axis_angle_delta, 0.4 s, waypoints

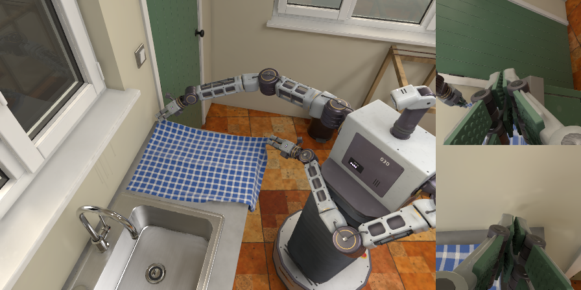R 627 -893 984, 71 -35 -62, -69 -54 -48, 2. L 196 -446 973, 13 -95 -29, -58 16 -80, 2. Camera 974 276 2090, -35 -56 -75, -85 52 1

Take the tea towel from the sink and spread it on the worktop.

right position: -1.6 -1.8 -2.8; rotation: 0.57 -0.16 -0.80 2.9; gripper: 0.0
left position: -1.5 -1.8 -2.8; rotation: 0.27 -0.85 -0.45 4.9; gripper: 0.4
